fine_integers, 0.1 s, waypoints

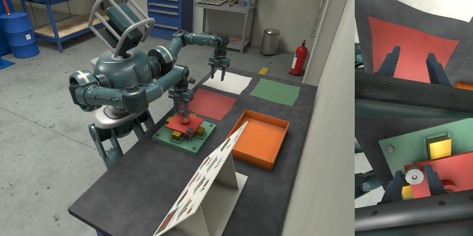R 267 148 83, 1 0 -100, 94 34 1, 41. L 182 506 112, 3 -7 -100, 94 34 0, 50. Base. Camera 1071 -571 819, -61 53 -58, 66 75 -1
26705,14832,8336,17947,25685,61,4091,18190,50591,11188,17698,25137,-687,5013,0,0,0

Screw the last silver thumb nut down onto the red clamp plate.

26694,14793,8322,8569,30126,59,4091,18174,50586,11183,17623,25191,-692,5013,1,-1,-2
